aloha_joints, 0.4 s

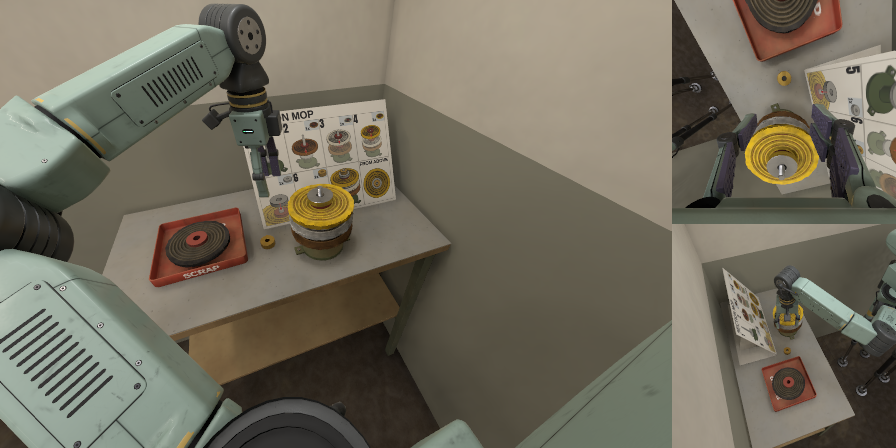R joints -39 115 73 91 63 105 -124, 700 -105 1025, 0 -1 -100, 91 -42 0, 68. Torso joints 581. Camera 230 -37 1316, 66 -32 -68, -44 -90 0
[-0.678, 2.013, 1.277, 1.581, 1.104, 1.826, -2.168, 0.57, 0.581]

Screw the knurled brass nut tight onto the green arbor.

[-0.754, 1.892, 1.387, 1.714, 1.226, 1.697, -2.251, 0.57, 0.579]
